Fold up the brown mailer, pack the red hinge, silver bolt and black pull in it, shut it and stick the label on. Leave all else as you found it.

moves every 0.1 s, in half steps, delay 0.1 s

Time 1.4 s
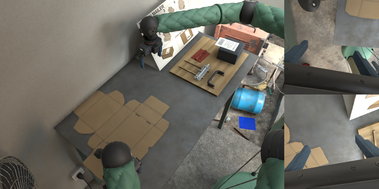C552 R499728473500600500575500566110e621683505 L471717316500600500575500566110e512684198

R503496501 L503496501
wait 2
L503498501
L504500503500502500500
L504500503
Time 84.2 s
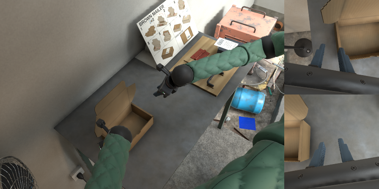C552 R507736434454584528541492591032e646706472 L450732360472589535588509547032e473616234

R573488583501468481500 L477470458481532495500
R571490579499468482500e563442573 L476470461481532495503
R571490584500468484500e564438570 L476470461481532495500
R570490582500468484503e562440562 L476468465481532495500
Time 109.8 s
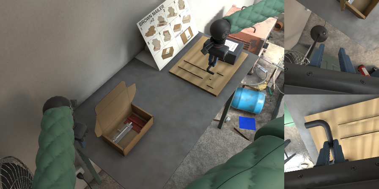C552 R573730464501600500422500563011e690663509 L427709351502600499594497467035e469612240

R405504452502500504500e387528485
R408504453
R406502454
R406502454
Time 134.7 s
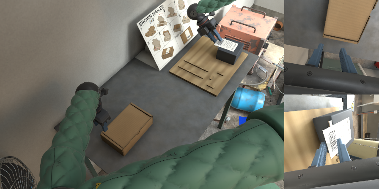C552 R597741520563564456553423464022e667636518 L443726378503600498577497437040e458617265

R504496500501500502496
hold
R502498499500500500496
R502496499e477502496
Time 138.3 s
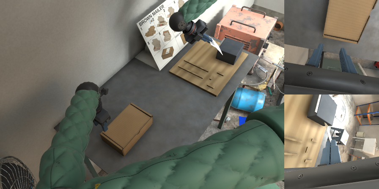C552 R572711485577562513561422511000e629608512 L443726378503600498577497437040e458616266

R449498448500462500500e397478454 Le496514514
R450496450502462499500e400466450
R448494451502462499500e408480450
R450498450500464500500e418498451
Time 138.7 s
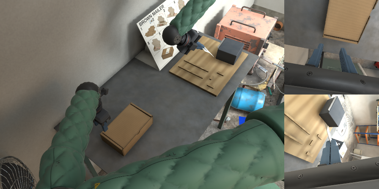C552 R560711474571561535555421527000e610602503 L443726378503600498577497437040e458616265

R448498451500462500500
R446496452500460500500
R447500449500462500500
R447498449500462500500
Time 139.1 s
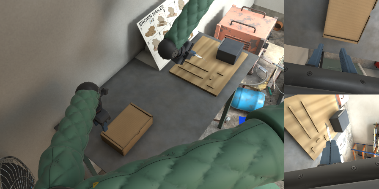C552 R548711463559561553545421542000e596601494 L443726378503600498577497437040e458616266

R446498448500462500500e431496442
R446496448502462499500
R443494447502462499500
R443494447500462500500
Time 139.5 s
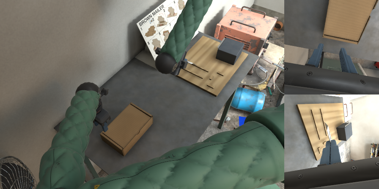C552 R537711454544560566533420551000e586600486 L443726378503600498577497437040e458617265

R446500448501462502500e446498443
R447498449501462502500e447496440
R442496445500460500500
R442498445500460500500e464514456
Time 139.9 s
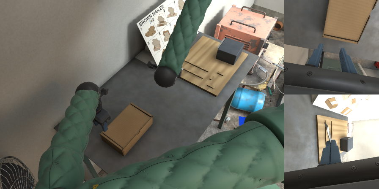C552 R524711442524560577517420557000e576597474 L443726378503600498577497437040e458616265

R442496445501462502500 Le496506514
R444498444501462502500
R441494443503462501500
R446502443502462499500e473526464
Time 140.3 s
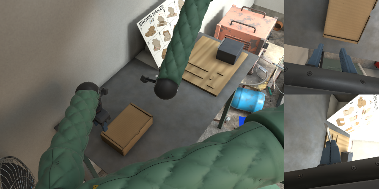C552 R509711429498559581498419559000e566596462 L443726378503600498577497437040e458616266

R444498444500462500500e484538479
R444500444500460500500e491546487
R446506443501460502500e493560492 Le497508511
R444510440501460502500e499576498
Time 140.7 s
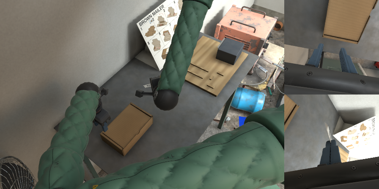C552 R498711418479559578483419556000e564601460 L443726378503600498577497437040e458617265

R444512444501462502500e501576497 Le495496516
R449528446501462502500e502586495
R449532446501462502500e509592500
R449534448501460502500e511588499
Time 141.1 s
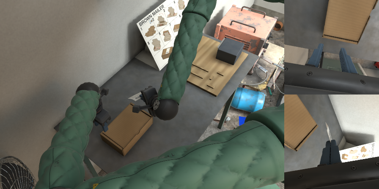C552 R485715406457558569468419549000e565616460 L443727378503600498577496437040e458617266

R452540454499462503500e515590498
R455540456499464503500e517588498
R474522473501476502500e511558496
R494508489e504528495
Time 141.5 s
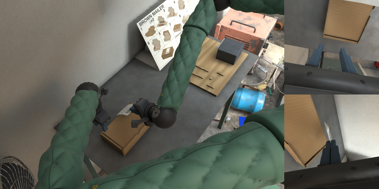C552 R473724395438557554456418537000e568635460 L443726378503600498577497437040e458617266

hold
hold
hold
hold
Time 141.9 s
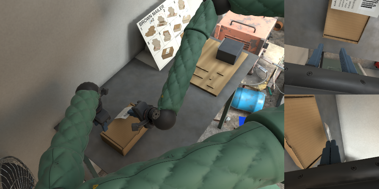C552 R473725394437557552456418536000e569636460 L443726378503600498577497437040e458616266

hold
R504496503
hold
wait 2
R505510497
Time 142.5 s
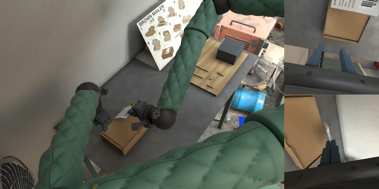C552 R473725394437557552456418536000e569636461 L443726378503600498577497437040e458617266

R507522496
R506522499
R504514500
R511516494
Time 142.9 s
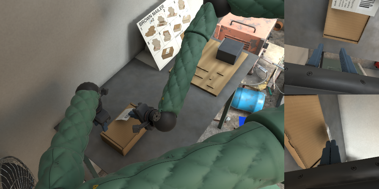C552 R473728394437557553456418536000e569639460 L443726378503600498577497437040e458617266

R516520487e507538492 L506498503
R519524485e509544491 L524504523
R518528488e505536488 L543512545501500502500
R516528491e500528484 L552518556
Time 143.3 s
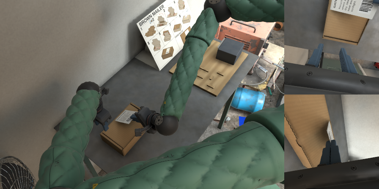C552 R476734392437557552456418536000e571646459 L446727381503600498577497437040e457618270

R514530492e509544488 L552518556501500502497
R512532493e512546489 L551518554501500502500
R511530494 L554520552501500502500
R504516495 L552526549501500502500
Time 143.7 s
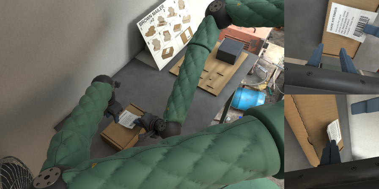C552 R478741390437557552456418536000e573653457 L456732394501600499577498437037e454621282

R503504496500500500513 L547536540502500504500
L537550518
R506494494 L528560501e500532534
R519488485 L515550494e501524522
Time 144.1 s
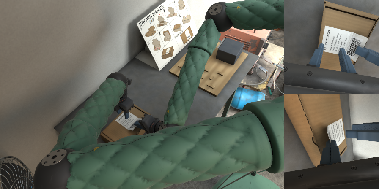C552 R478743390437557553456418536008e573654456 L464740400500600499577500437037e454626289

R532480475 L507528496e501516518
R539474472 L505498497
R543470470497500499512 L511484494
R554458473492500490500 L522484486
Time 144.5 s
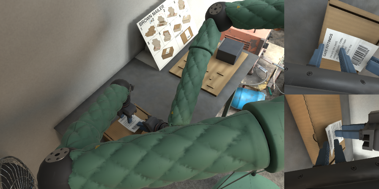C552 R484739385437557552455418536023e573654457 L466746399500600500578500437037e454628290

R567442481486500483512e515478535 L530494479
R577444512481500478500e532470562 L521510484
R582458541480500477511e552472581 L512516493
R582470562482500476500e566478587 L508500498
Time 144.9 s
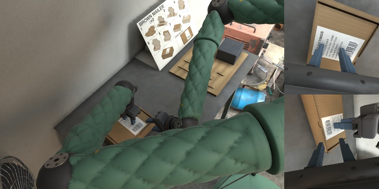C552 R496730383443568546447427543037e577649465 L470746396500600500577500437037e454628288

R582472569482500476512e573476587 L511482494
R582474566481500478500e579476585 L521484484
R577474560482502480500e576476577 L528494476
R548482537490502485500 L522510481
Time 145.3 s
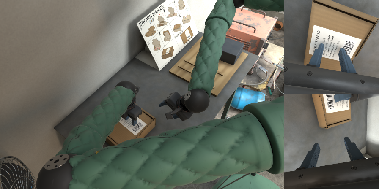C552 R514725396456582536436443552060e593644484 L472745395500600500578500437037e454627286

R518494513 L510518492
L502514499
R500498500500500500500 L500500500
L500466500500500500500
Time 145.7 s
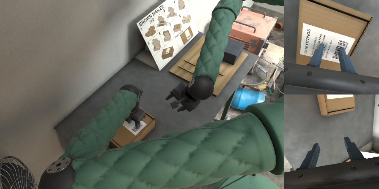C552 R520722401462587532433450555060e598642490 L475747392500600500578500437037e455628285

L496428497500500500504e498470488
R504496500 L489410488
L477414474500500500514
L461430462
